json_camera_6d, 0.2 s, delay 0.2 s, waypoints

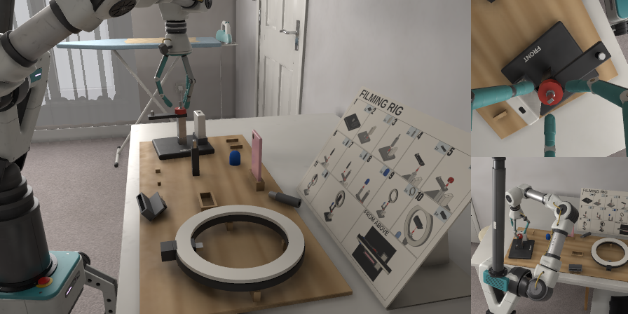R -165 -164 1204, 0 92 40, -65 -30 70, 48, tips 0 -30 199, 27 15 199, -26 16 199. Base. Camera 476, 0 -92 -39
{"arm": {"position": [-0.165, -0.164, 1.204], "rotation": [-0.760, 0.261, -0.595, -0.650, -0.300, 0.698], "gripper": 0.048, "thumb": [0.000, -0.030, 0.199], "index": [0.027, 0.015, 0.199], "middle": [-0.026, 0.016, 0.199]}, "base": [0.000, 0.000, 0.000]}

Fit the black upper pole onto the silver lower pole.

{"arm": {"position": [-0.155, -0.177, 1.133], "rotation": [-0.508, 0.344, -0.789, -0.861, -0.195, 0.470], "gripper": 0.048, "thumb": [0.000, -0.029, 0.199], "index": [0.027, 0.015, 0.199], "middle": [-0.026, 0.016, 0.199]}, "base": [0.000, 0.000, 0.000]}
